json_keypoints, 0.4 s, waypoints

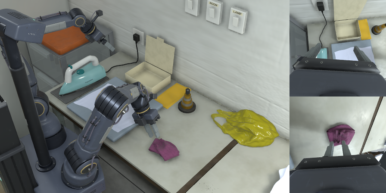R 393 -244 836, 13 -40 -91, 30 -85 42, 26. L 487 242 1035, 58 -5 -82, -8 -100 0, 110. Base. Camera -329 -1147 2008, 46 62 -64, 79 -62 -3
{"right": {"points": [377.6, -195.4, 944.5, 386.0, -223.9, 825.9, 400.0, -263.5, 845.4]}, "left": {"points": [417.7, 248.3, 1132.6, 481.6, 177.8, 1034.9, 491.8, 307.1, 1034.3]}, "base": [0.0, 0.0, 0.000]}

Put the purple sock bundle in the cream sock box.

{"right": {"points": [405.4, -275.8, 962.2, 384.5, -232.0, 840.1, 427.5, -329.6, 844.5]}, "left": {"points": [418.1, 246.7, 1133.1, 481.7, 177.2, 1034.5, 491.8, 306.5, 1035.1]}, "base": [-0.2, 0.1, 0.000]}
